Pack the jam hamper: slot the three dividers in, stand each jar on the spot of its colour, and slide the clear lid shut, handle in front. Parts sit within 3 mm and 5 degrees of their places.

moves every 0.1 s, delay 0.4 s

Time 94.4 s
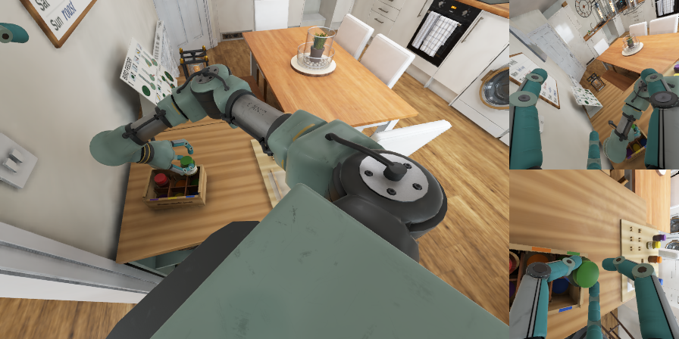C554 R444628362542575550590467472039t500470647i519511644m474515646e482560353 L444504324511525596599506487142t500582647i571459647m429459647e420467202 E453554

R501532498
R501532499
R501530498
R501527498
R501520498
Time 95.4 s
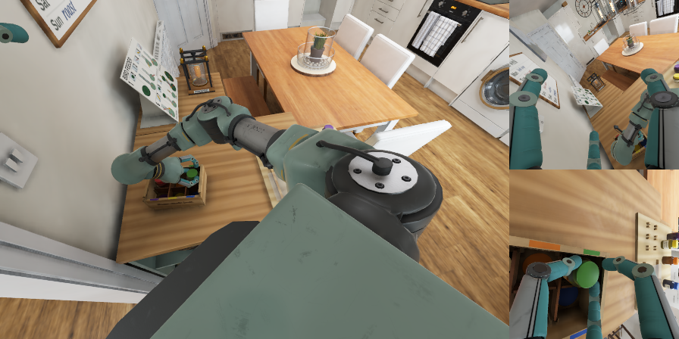C554 R444648362542576550591467473039t500470647i519511644m474515646e483577349 L443505324511525596599506487142t500582647i571459647m429459647e420467202 E453554

R501498500t500501500m501498500
Rt500499500i501500500m499500500
R501496500t500497500i502501500m498500500
R502496500t500496500i504502501m497501500
Rt500496500i504503501m496502500
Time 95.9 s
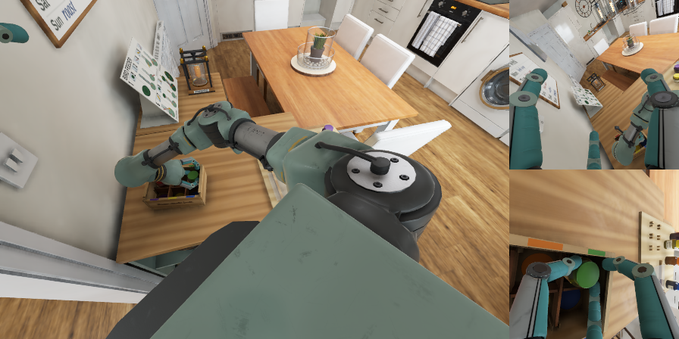C554 R444651362542576550591467474039t500470647i519511644m474516646e483579348 L443505324511525596599506487142t500582647i571459647m429459647e420467203 E453554

Ri503502500
Ri504503500m499501499
hold
Rt500499500
hold
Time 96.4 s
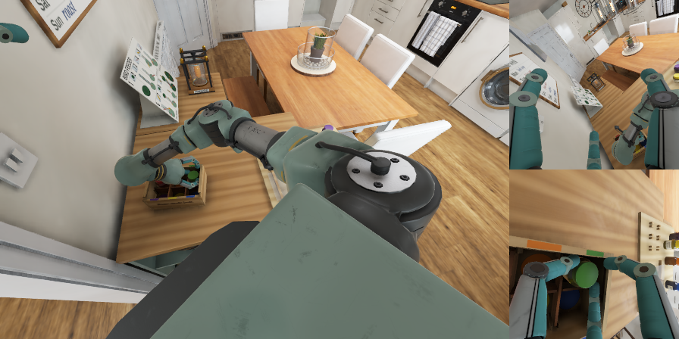C554 R444650362542576550591467474048t500466647i523513645m470518647e483579348 L443505324511525596599506487142t500582647i571459647m429459647e420467203 E453554

Rt500498500i501500500
hold
R502498500
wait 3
R499494497
R496488493
R490476486
R488468481t500501500i502501501
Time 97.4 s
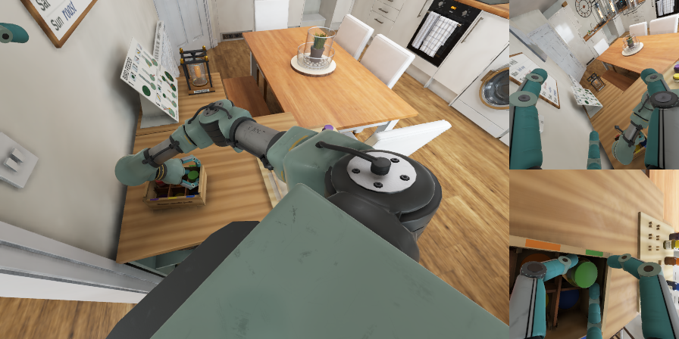C554 R444650363542576550591467474052t500464646i527515645m470518646e483578349 L443504324511525596599506487142t500582647i571459647m429459647e420467203 E453554

R500466486501502504500i503502501
R521472495501505507500
R543483508502508511500
R557492517501509513500t500497500i504502501m497501501e559492538
R563498522501509514500e571500537
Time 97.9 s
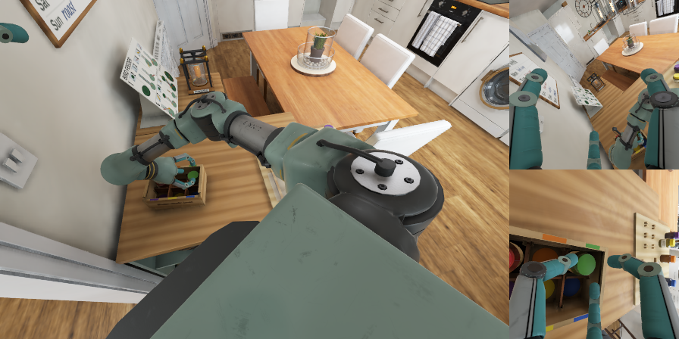C554 R441640357541576550591468473053t500464647i528516645m470518646e479570349 L443505324511525596599506487142t500582647i571459647m429459647e420467202 E453554

R565500522501509515500t500498500e577503532
R564500521502510515500m499500500e578503525
R564499520502510514500e581504518
R563499518502510514500
R563499518502509514500
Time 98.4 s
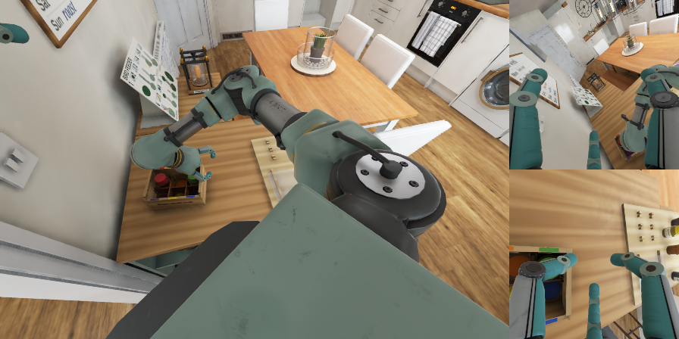C554 R461636363533582548592485463059t500462647i532518646m468519647e498565362 L444505324511525596599506487142t500582647i571459647m429459647e420467202 E453554

R564500517502509514500
R565501517502509514500
R565500516502509514500
R565500515502509514500
R564500514502509514500
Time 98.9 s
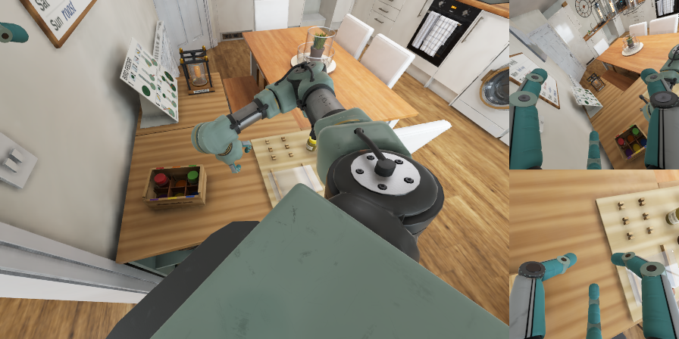C554 R489637372520586546586508449060t500462647i533519647m467519647e536566369 L443504324511525596599506487142t500582647i571459647m429459647e419467202 E453554

R564500513502509515500
R565500512502509515500
R565499512502509515500
R565500511502509514500
R565500510502509514500e545468455
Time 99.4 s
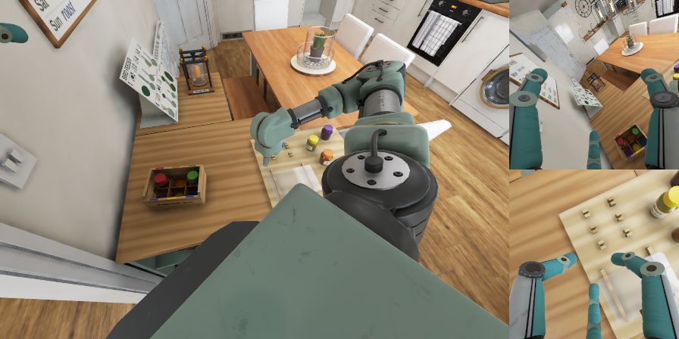C554 R518638379507588547573527438060t500462647i533519647m467519647e576561360 L443504324511525596599506487142t500582647i571459647m429459647e419467202 E453554

R565501509502509514500e539472455
R565501509502509515500
R565501508502509515500
R562501507502508515500
R551501505501507512500
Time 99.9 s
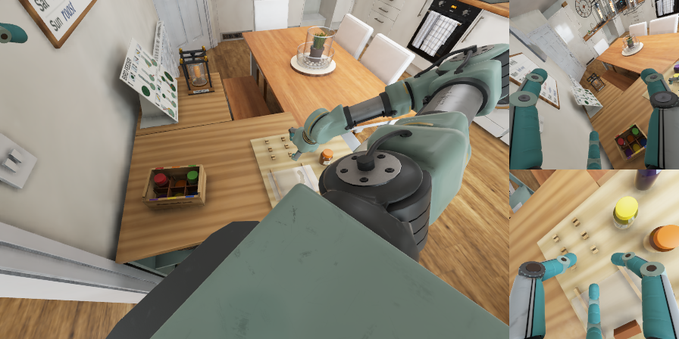C554 R548638385494587550556544430060t500462647i533519647m467519647e602546341 L443504324511525596599506487142t500582647i571459647m429459647e418467203 E453554

R538500503501505509500
R521499502500503505500
R509499500
hold
hold
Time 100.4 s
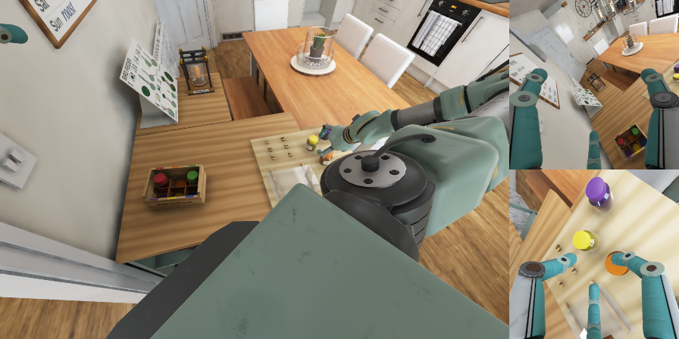C554 R574640389483583554536556425060t500462647i533519647m467519647e614538323 L443505324511525596599506487142t500582647i571459647m429459647e418468203 E453554

hold
hold
hold
hold
R499498498
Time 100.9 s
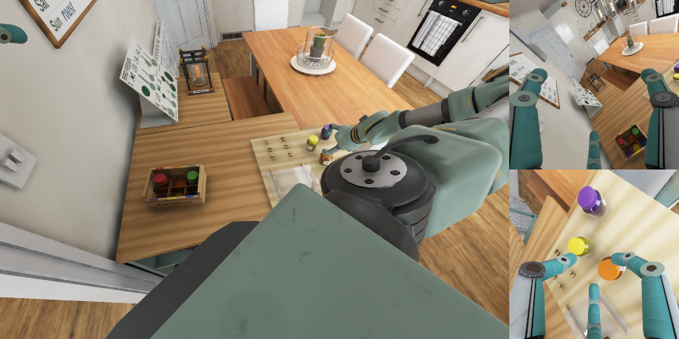C554 R578640390481582554533557425060t500462647i533519647m467519647e615537321 L442505324511525596599506487142t500582647i571459647m429459647e418468203 E453554

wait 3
R499505499501500501500
R498512499
R498517499e501522502
R499518499e501519502
R500514499e500517502
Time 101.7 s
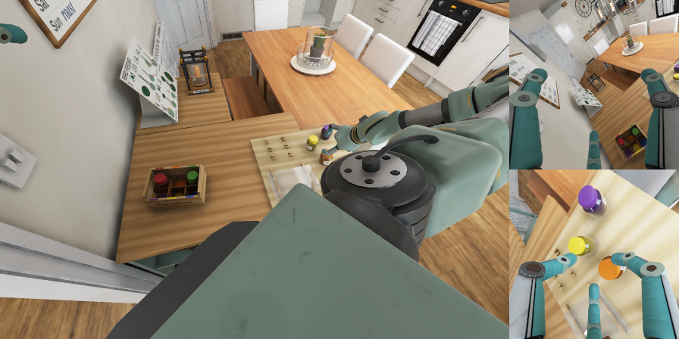C554 R578640389481582554533557425060t500462647i533519647m467519647e615537321 L443505324511525596599506487142t500582647i571459647m429459647e418468203 E453554

R500510499t500504500i496498500m504498500
R500506498t500512500i489494500m511494500
Rt500512500
R500500498t500501499i498499499m502499499
Rt500501499i495498498m505498498
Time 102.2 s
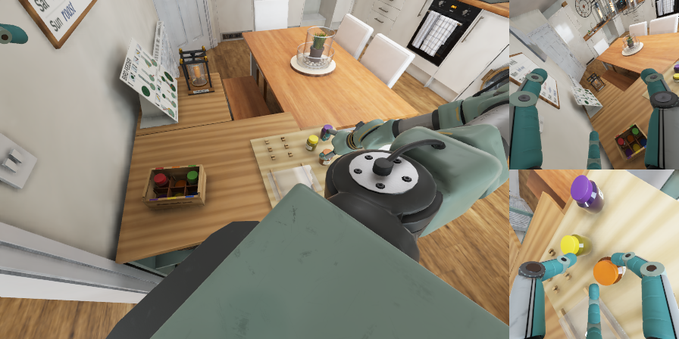C554 R577647390481582554532558425060t500462647i533519647m467519647e616546321 L443505324511525596599506487142t500582647i571459647m429459647e418468203 E453554

Rt500501499i494497497m506497497
Rt500505499i492497498m508496498
Rm507497498
hold
hold
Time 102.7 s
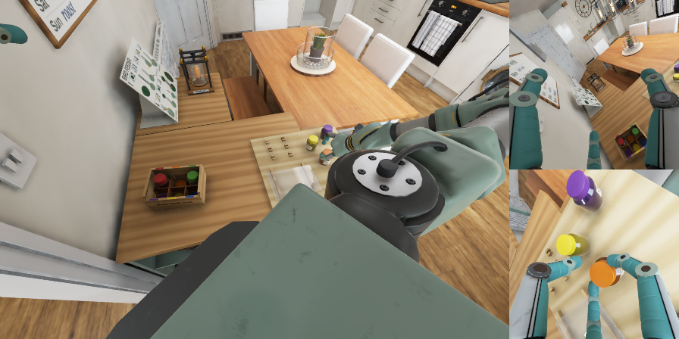C554 R577649390481582554532558425045t500470646i527514646m473515647e616547321 L443505324511525596599506487142t500582647i571459647m429459647e418468203 E453554

R500495499i493498498
R500485499
R500472498
R500456498
R497445498
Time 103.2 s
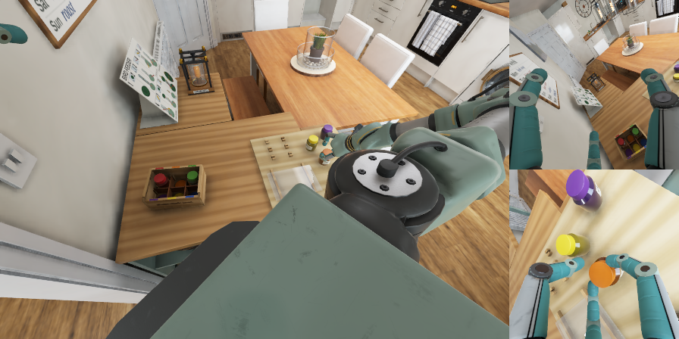C554 R577649390481582554532558425040t500475645i526513646m474513646e616547321 L443505324511525596599506487142t500582647i571459647m429459647e418468203 E453554

R482448498500498500500
R463460498500496500500e491475506
R446477498501495500500e491497515
R439489499501495500500e491510522
R436496498500494501500e487517529
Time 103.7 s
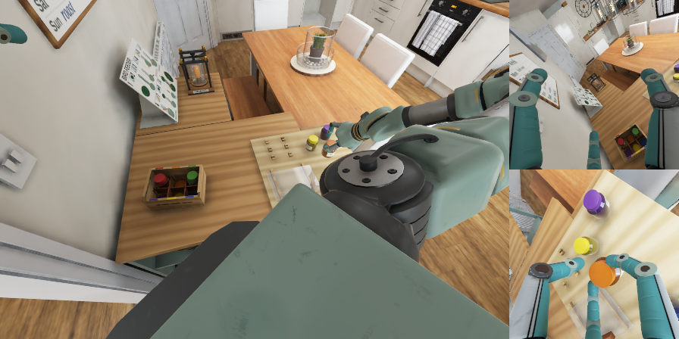C554 R577633389481582554533557425040t500475645i526513646m474513646e615535319 L442505324511525596599506487142t500582647i571459647m429459647e418468203 E453554

R436497497500494501500e486521530
R436497496500494500500
R435497495501494500500
R435497493500494500500
R435497493500494500500
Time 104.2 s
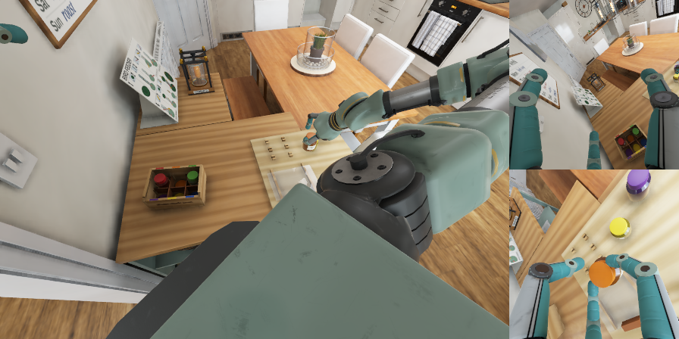C554 R552626389476582552538557428040t500475645i526513646m474513646e611531326 L443505324511525596599506487142t500582647i571459647m429459647e418468203 E453554

R436497492500493500500
R436498491501493500500
R437498489501494500500
R436498488500494501500
R437498486500494501500
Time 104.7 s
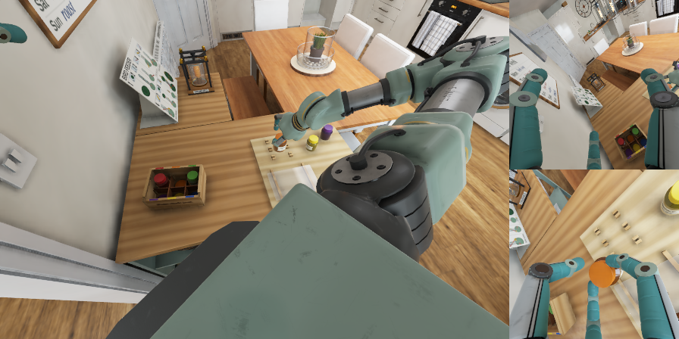C554 R522625388472582550545557432040t500475645i526513646m474513646e601543342 L443504324511525596599506487142t500582647i571459647m429459647e418467203 E453554

R437498485500493500500e447528527
R438499483501493500500e445526524
R438499482501494500500
R438499481500494500500
R438499480500494500500
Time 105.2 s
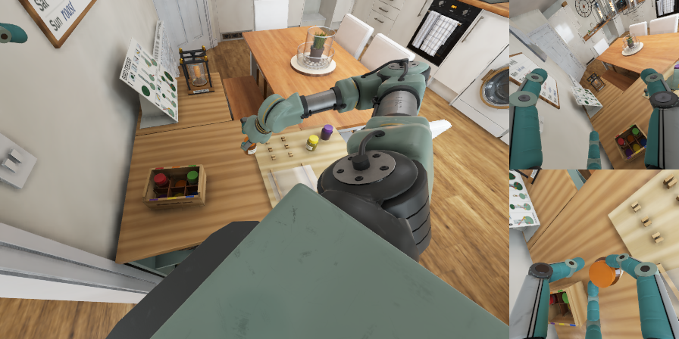C554 R493625383466582547551558437040t500475645i526513646m474513646e584559356 L443504324511525596599506487142t500582647i571459647m429459647e419467202 E453554

R439499478500494500500
R440500477500494500500
R440500476500493500500
R440500475500493500500
R441500475500493501500
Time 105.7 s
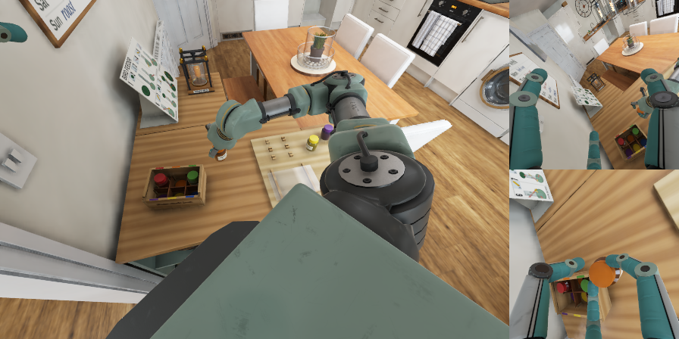C554 R465626376462582544558558442040t500475645i526513646m474513646e558570365 L443504324511525596599506487142t500582647i571459647m429459647e419467202 E453554

R444500476501494501500
R453500479501495500500
R465499483500496500500
R481498490
hold
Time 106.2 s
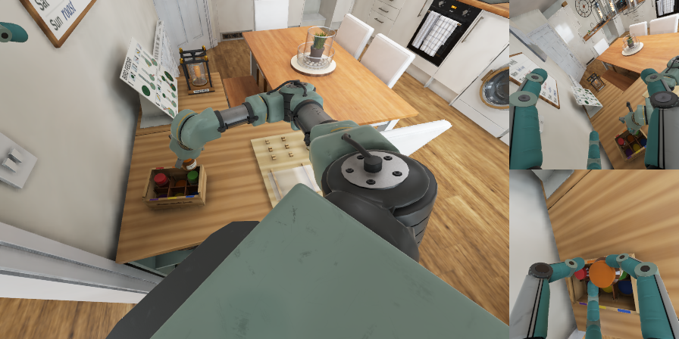C554 R437627366458582539563558448040t500475645i526513646m474513646e531576366 L443504324511525596599506487142t500582647i571459647m429459647e420467202 E453554

hold
hold
hold
hold
hold
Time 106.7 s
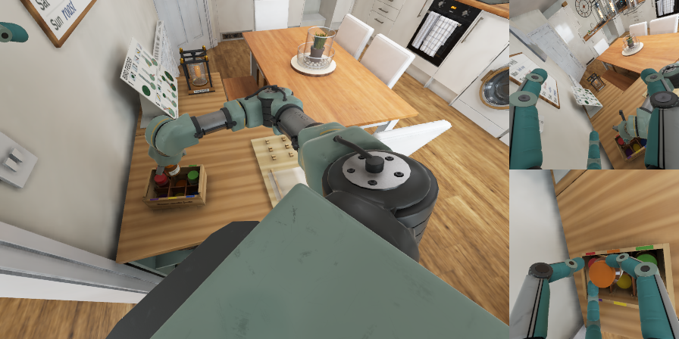C554 R426627361456582538566557451040t500475645i526513646m474513646e517578364 L443504324511525596599506487142t500582647i571459647m429459647e420467202 E453554

hold
hold
hold
hold
R500502498
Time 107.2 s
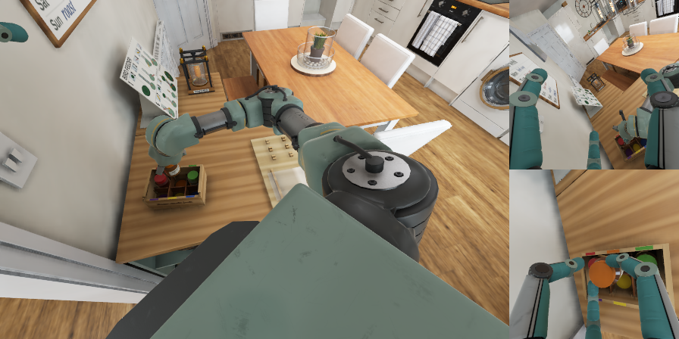C554 R426627361456582537566558451040t500475645i526513646m474513646e517578364 L443504324511525596599506487142t500582647i571459647m429459647e420467202 E453554

R500508498
R500519498
R500527499
R500533499
R501534499
R501532498
R501528498501500500500
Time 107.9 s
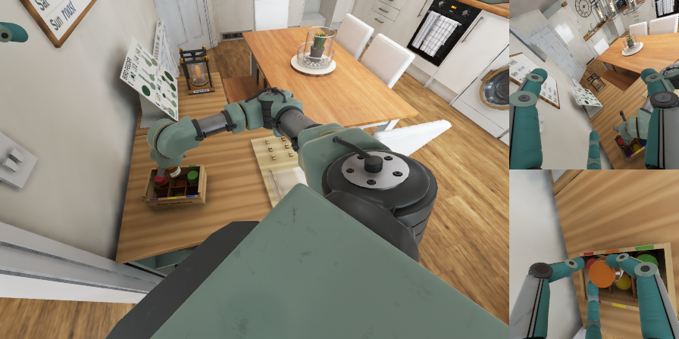C554 R425630361456582538566558451040t500475645i526513646m474513646e517580363 L443504324511525596599506487142t500582647i571459647m429459647e420467202 E453554

R500520499
R501513499
R501506499
R501503498
hold
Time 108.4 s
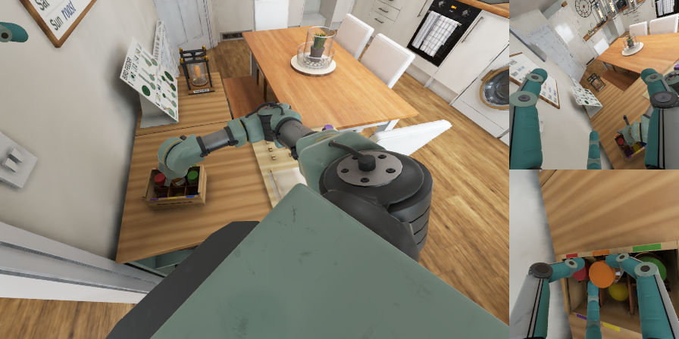C554 R425646360456582538566558451040t500475645i526513646m474513646e517588360 L443504324511525596599506487142t500582647i571459647m429459647e420467202 E453554

R500499499
Rt500497501i496500499m504500499
R500497499t500493501i501502500m499503500
R500496499t500490501i504504500m496505500
R500495500t500489501i504505500m496505500
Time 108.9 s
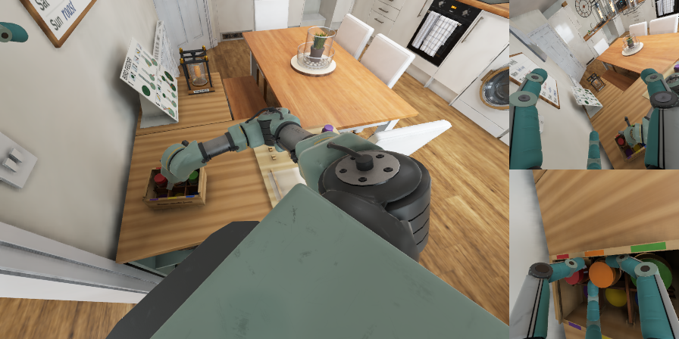C554 R425650361456582538566558452040t500475645i526513646m474513646e518591359 L443504324511525596599506487142t500582647i571459647m429459647e420467202 E453554

Rt500490502i504504500m496503500
Rt500497501i502502500m498501500
Ri501500500
hold
Rt500501500
